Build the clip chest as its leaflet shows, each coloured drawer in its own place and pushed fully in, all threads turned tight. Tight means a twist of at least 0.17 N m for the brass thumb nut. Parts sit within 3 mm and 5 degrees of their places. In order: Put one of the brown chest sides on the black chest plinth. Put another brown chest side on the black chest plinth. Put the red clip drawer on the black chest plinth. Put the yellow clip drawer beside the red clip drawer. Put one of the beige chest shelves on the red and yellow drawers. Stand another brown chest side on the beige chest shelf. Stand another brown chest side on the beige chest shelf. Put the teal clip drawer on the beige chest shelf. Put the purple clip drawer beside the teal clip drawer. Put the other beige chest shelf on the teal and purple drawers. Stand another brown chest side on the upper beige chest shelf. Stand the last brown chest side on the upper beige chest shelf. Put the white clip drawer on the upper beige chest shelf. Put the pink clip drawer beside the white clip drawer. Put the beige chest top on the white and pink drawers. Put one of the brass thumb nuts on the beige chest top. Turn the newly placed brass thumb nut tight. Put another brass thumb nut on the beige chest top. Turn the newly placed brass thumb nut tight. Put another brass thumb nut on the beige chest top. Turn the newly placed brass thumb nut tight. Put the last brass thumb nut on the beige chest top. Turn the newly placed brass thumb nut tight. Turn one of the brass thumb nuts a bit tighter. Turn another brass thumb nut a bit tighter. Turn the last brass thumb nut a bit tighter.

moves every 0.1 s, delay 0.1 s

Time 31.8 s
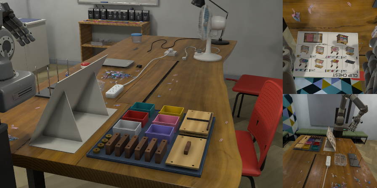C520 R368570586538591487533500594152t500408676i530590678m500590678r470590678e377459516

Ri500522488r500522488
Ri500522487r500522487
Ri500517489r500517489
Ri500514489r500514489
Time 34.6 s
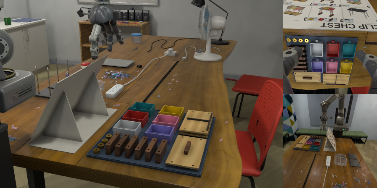C520 R469575565494600501532500595115t500429676i530625657m500568679r470624657e400462521

R537529471503500507500r500501499
R535530470503500507500
R533531467502500507500
R529531465502500507500e545520500
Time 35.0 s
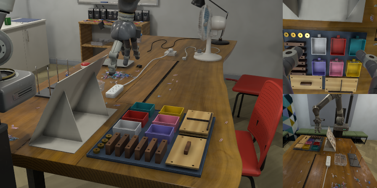C520 R486588552482598506532500595115t500429676i530625657m500568679r470623658e420469527

R527531464503500507500
R524531462503500507500
R521532460503500507500
R518532458503500507500
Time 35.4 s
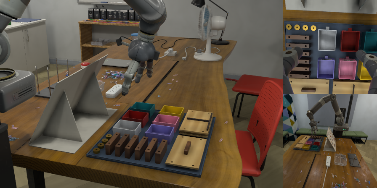C520 R497602536470595509531500595115t500429676i530625657m500568679r470623658e440480524

R515531457502500507500
R512531457502500506500
R510531456502500506500
R507530457502500506500
